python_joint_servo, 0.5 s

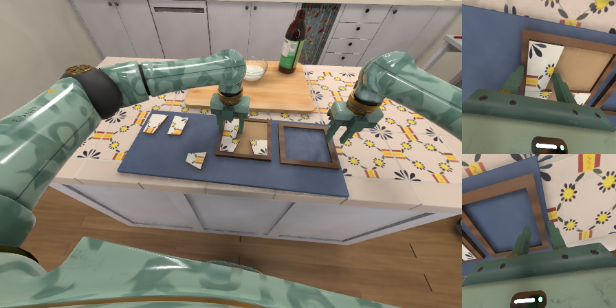R joints 82 40 -78 85 115 -113 77, 541 -242 958, 0 0 -100, 6 -100 0, 36. L joints 87 19 -89 76 114 -103 89, 544 91 936, 0 -1 -100, -1 -100 1, 59. Torso joints 341. Base. Head 11 54. Camera 137 13 1367, 57 11 -81, 18 -98 0
right.servo_j([1.435, 0.696, -1.353, 1.485, 2.016, -1.964, 1.343])
right.gripper.move(0.036)
left.servo_j([1.520, 0.335, -1.551, 1.325, 1.989, -1.800, 1.548])
left.gripper.move(0.059)
torso.move(0.341)
base.move(0.000, 0.000, 0.000)
head.move(0.185, 0.951)

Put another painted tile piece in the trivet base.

right.servo_j([1.435, 0.696, -1.353, 1.486, 2.016, -1.964, 1.344])
left.servo_j([1.538, 0.338, -1.550, 1.335, 2.011, -1.815, 1.561])
left.gripper.move(0.055)
head.move(0.183, 0.950)
